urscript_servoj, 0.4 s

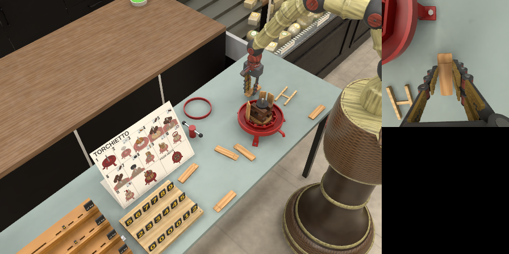R joints 14 33 51 66 2 31 92, 614 -139 59, 0 2 -100, 95 -30 0, 31. Torso joints 420. Base. Camera 249 1228 1415, 31 -57 -76, -91 -42 -5
servoj([0.2453, 0.5675, 0.8905, 1.1466, 0.0350, 0.5342, 1.6003])
rq_move(195)
set_torso([0.420])
set_base([0.000, 0.000, 0.0000])

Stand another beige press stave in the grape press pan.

servoj([0.4899, 0.4794, 0.9881, 1.1707, 0.6997, 0.8252, 0.6903])
rq_move(214)
set_base([0.000, 0.000, 0.0002])
